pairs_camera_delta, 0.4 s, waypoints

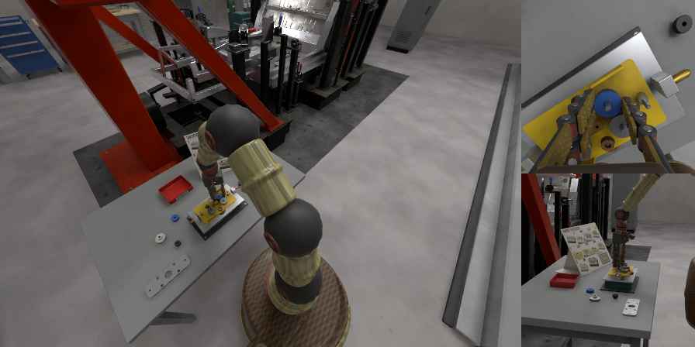R -227 117 963, -1 63 78, 96 -20 17, 37. Base. Camera 923, 0 -63 -77

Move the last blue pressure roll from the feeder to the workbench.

position x=+0 y=-12 z=-14 grip=-9 | base forward=+0 left=+0 turn_left=+0.0
